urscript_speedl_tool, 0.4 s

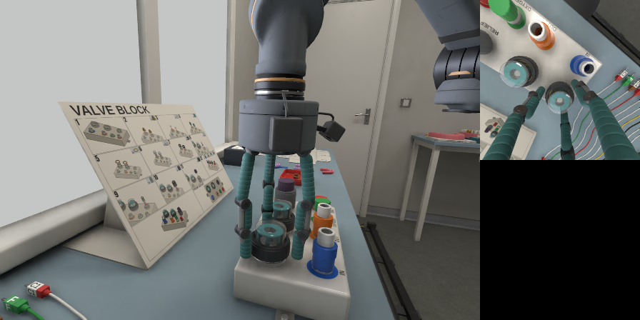R 50 191 313, 1 100 0, 87 -1 -50, 66. Camera 269, 1 22 97, 100 -3 0

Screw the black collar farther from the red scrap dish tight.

speedl(in_tool([0.000, -0.002, 0.000, 0.00, 0.02, -2.08]), a=5)
rq_move(123)
